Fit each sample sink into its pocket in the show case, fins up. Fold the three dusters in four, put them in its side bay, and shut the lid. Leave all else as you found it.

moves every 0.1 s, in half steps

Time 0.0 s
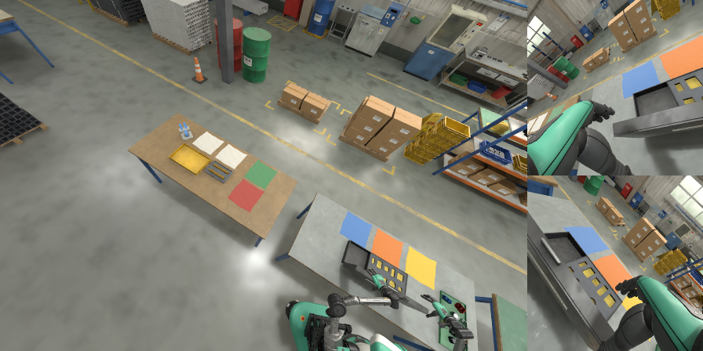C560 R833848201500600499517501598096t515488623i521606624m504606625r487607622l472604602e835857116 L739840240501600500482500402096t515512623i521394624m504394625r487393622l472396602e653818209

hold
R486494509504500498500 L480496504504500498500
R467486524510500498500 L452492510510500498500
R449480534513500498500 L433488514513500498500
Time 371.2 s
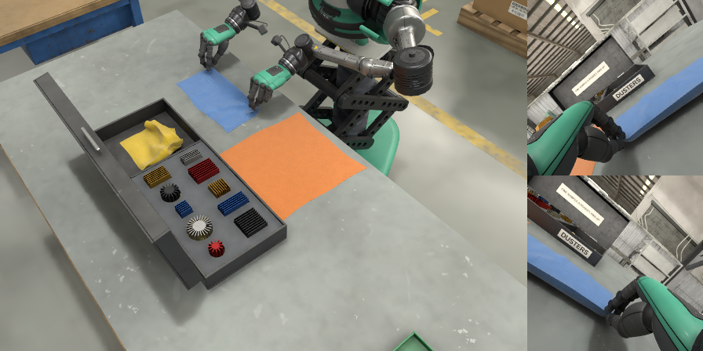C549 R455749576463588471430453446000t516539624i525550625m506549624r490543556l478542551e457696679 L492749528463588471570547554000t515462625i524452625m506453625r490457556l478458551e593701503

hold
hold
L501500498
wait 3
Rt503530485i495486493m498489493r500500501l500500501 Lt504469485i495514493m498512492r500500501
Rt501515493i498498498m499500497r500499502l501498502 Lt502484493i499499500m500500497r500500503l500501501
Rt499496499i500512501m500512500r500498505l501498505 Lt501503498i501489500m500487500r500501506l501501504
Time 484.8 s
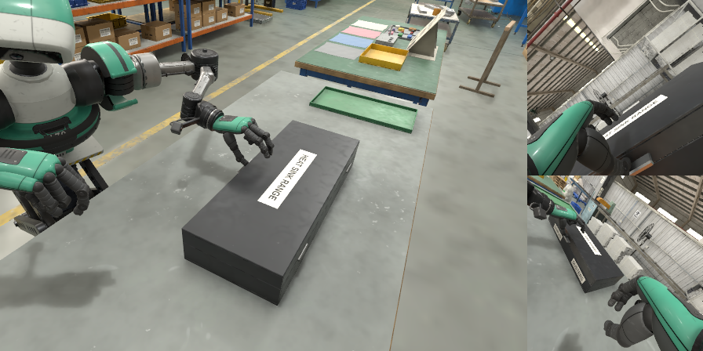C537 R427600353526597503596474513022t515528624i524566626m506566625r490540566l478539559e311581343 L504619429559574469434567534066t515491624i524411626m506411625r491460566l479461559e459601538

Rt500491501i500508500m500508500 L509504497501500501500t503530495i500491500m500491500
Rt500487500i500513500m500513500 L506478497504500504500t504535493i500487500m500486500
Rt500484500i500516500m500516500 L501462499504500507500t502535491m500487500
Rt500483500i500517500m500517500 L497454506505500509500t501522493i500494499
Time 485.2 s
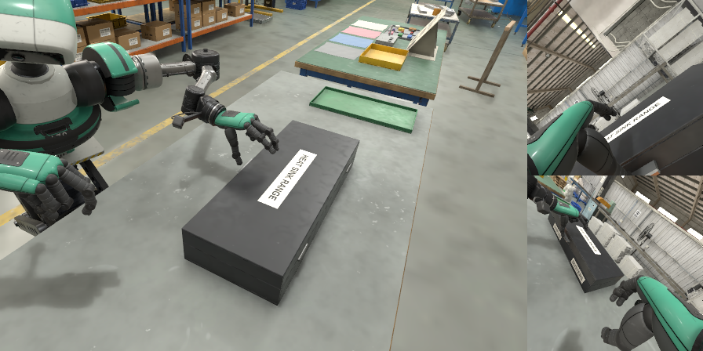C537 R428600353525597503596474513044t515518625i524576626m506577625r490540566l478539559e311582343 L505616429557577470432564536096t518516621i524399625m507399626r491460566l479461559e460600538

Rt500482500i500517500m500517500 L492452518507502510500t497495503i500497499
Rt500482500i500517500m500517500 L491460528508504512500t497488505
Rt500484498i500514499m500516500 L490466536508506514500t497491504
Ri500508498 L490470539509508516500
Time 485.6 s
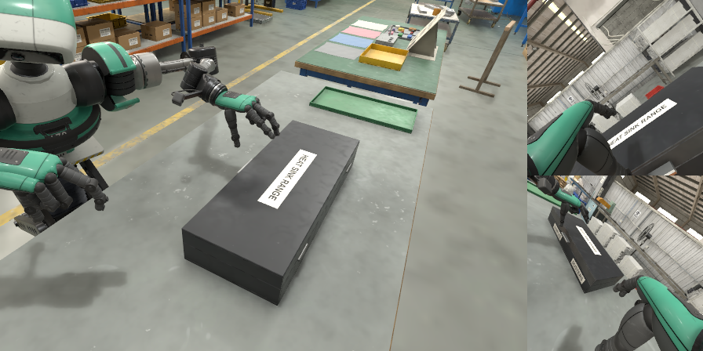C537 R427600353526597503596474513095t515492624i524602625m506602626r490540566l478539559e311581343 L503607434548584474427555541096t516515622i524397625m507393626r491460566l479461559e457597541

L489470541509508516500
L487470539508508514500i500497499
L487472539509506516500
L489472541509506516500
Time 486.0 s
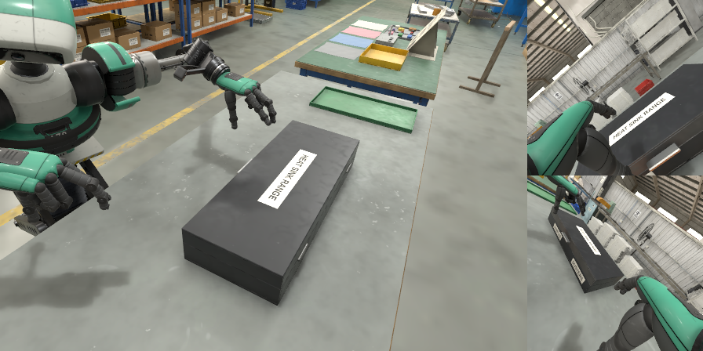C537 R427600353526597503596474513096t515488623i524605624m506607626r490540566l478539559e311581343 L500601443537590477424544548096t515513623i524395625m507393626r491460566l479461559e452596546

L489472541509508516500
L489472541511508515500
L487474536509508513500
L489478532507506513500
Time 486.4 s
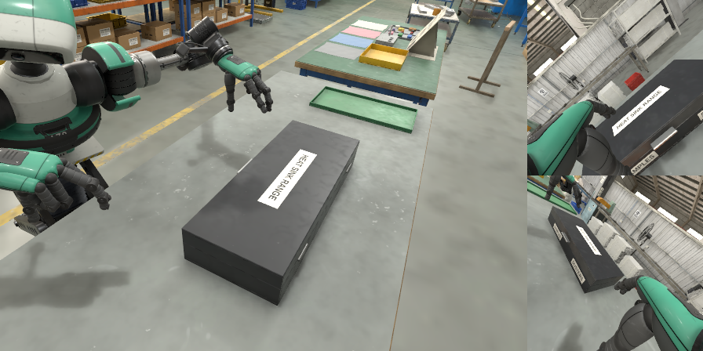C537 R427600353526597503596474513096t515488623i524605624m506607626r490540566l478539559e311581343 L497595452526595482423532556096t515513623i524394624m507393626r491460566l479461559e450595549

L493482525505504509500
L497488517504504507500
L497494508
L499498501501500501500
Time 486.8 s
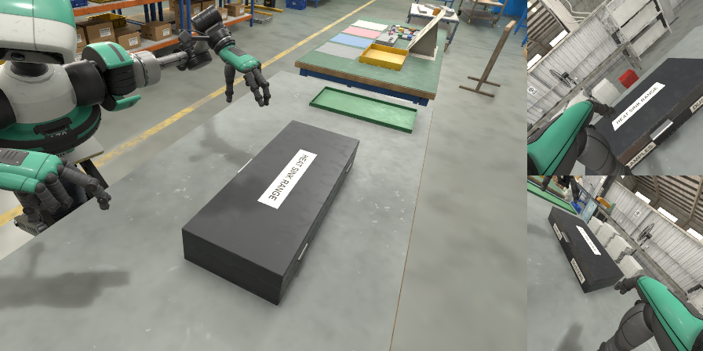C537 R428600353526597503596474513096t515488623i524605624m506607626r490540566l478539559e311581343 L496592456521597484423526559096t515513623i524394624m507393626r491460566l479461559e449595549

L500500500
hold
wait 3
L500502500
hold
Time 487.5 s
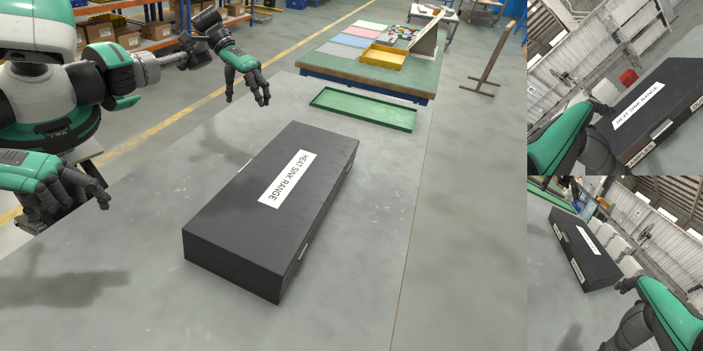C537 R427600353526597503596474513096t515488623i524605624m506607626r490540566l478539559e311581343 L496592456521597485423526558096t515513623i524394624m507393626r491460566l479461559e449595549

hold
hold
hold
hold
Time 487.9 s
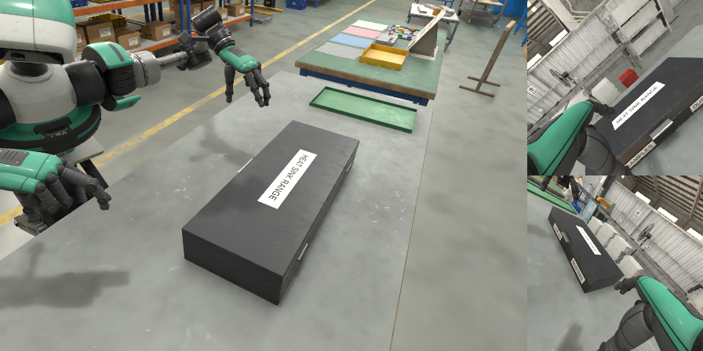C537 R428600353526597503596474513096t515488623i524605624m506607626r490540566l478539559e311581343 L496592456521597485423526558096t515513623i524394624m507393626r491460566l479461559e449595549

hold
hold
hold
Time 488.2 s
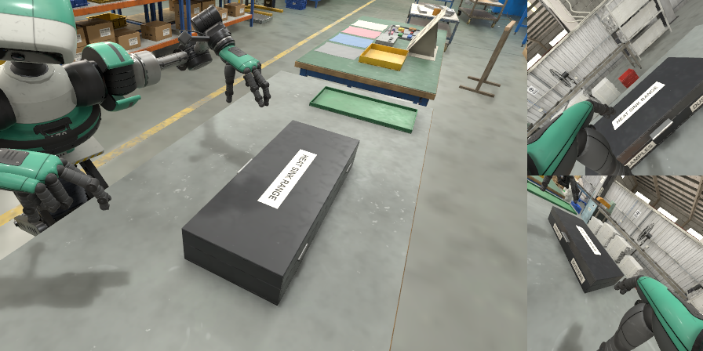C537 R428600353526597503596474513096t515488623i524605624m506607626r490540566l478539559e311581343 L496592456521597485423526558096t515513623i524394624m507393626r491460566l479461559e449595549

hold
hold
hold
hold
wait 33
done
